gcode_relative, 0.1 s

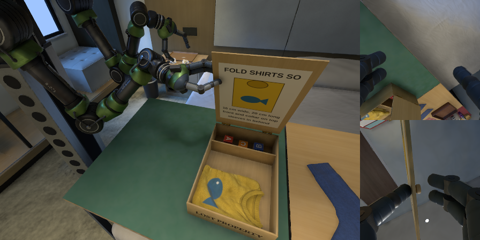R 677 -261 342, 98 -18 6, 15 93 33, 20, tips 0 -19 146, 12 18 146, -12 18 147. L 549 121 274, 42 0 -91, 79 50 37, 84, tips 0 51 145, 12 -50 147, -12 -50 147. Base. Camera 603 -748 607, -7 75 -66, 100 3 -7

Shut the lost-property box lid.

T1 G91 G1 X-3.2 Y-7.5 Z-3.1 A1.2 B0.0 C-1.0 S19.2
T2 G91 G1 X0.0 Y0.0 Z0.0 A0.0 B0.0 C0.0 S85.0
